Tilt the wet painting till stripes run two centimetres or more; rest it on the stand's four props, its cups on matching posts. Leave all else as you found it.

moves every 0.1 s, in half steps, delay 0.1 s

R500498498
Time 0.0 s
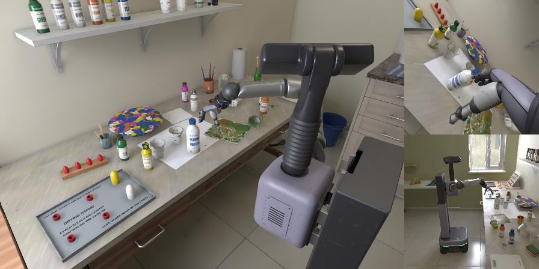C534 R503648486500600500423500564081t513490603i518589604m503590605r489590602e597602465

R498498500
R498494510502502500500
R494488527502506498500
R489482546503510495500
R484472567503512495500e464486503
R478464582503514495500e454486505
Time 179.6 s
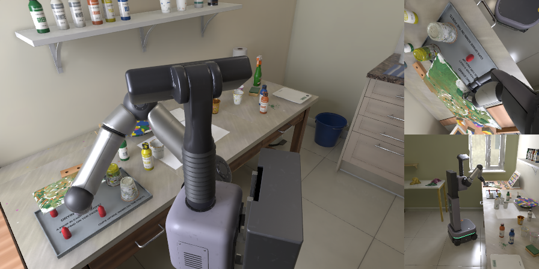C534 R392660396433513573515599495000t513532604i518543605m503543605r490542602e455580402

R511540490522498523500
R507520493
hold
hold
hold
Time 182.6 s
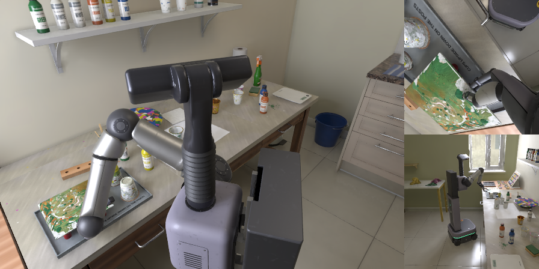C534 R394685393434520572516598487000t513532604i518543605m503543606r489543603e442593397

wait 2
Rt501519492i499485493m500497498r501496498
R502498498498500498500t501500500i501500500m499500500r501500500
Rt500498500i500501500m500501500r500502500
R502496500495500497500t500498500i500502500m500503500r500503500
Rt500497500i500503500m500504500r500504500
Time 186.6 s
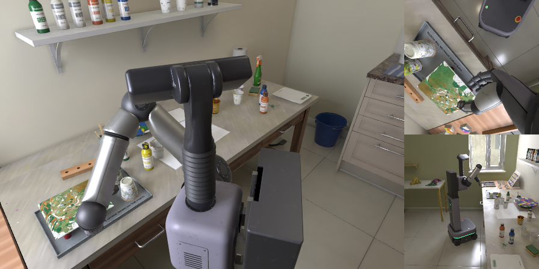C534 R405663380435525571519597483040t513513604i518565605m503566605r489566602e454579398

done
